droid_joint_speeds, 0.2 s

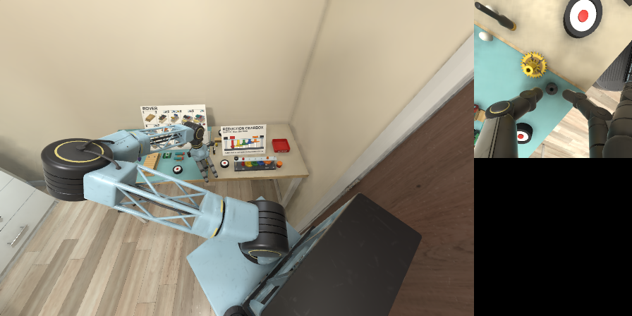R joints -46 64 -71 121 -105 -62 -60, 605 -60 845, 0 0 -100, -99 11 0, 36, tips 0 -31 176, 30 125 157, 0 28 178, -30 124 157. Torso joints 489. Base. Camera 0 155 1636, 50 -41 -77, -63 -78 0

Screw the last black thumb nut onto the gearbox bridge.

[0.05, 0.06, 0.10, -0.02, 0.09, 0.05, -0.03, 0.77, 0.000, 0.000, 0.000, 0.000, 0.000, 0.000, 0.000, 0.000, 0.000, 0.000, 0.000, 0.000, 0.000, 0.000, 0.000, 0.00]
